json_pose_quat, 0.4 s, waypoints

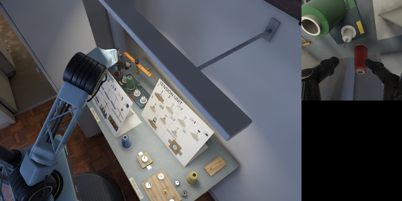R 632 589 937, 19 42 -89, -96 27 -8, 60, tips 0 -43 176, 30 125 157, 0 41 178, -30 125 157. Base. Camera 419 -375 1982, 23 51 -83, 90 -44 -2
{"arm": {"position": [0.632, 0.589, 0.937], "rotation": [0.209, -0.593, 0.770, 0.110], "gripper": 0.060, "thumb": [0.000, -0.043, 0.176], "index": [0.030, 0.125, 0.157], "middle": [0.000, 0.041, 0.178], "ring": [-0.030, 0.125, 0.157]}, "base": [0.000, 0.000, 0.000]}

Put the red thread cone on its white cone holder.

{"arm": {"position": [0.621, 0.637, 0.896], "rotation": [0.200, -0.704, 0.666, 0.143], "thumb": [0.000, -0.042, 0.176], "middle": [0.000, 0.040, 0.178]}}
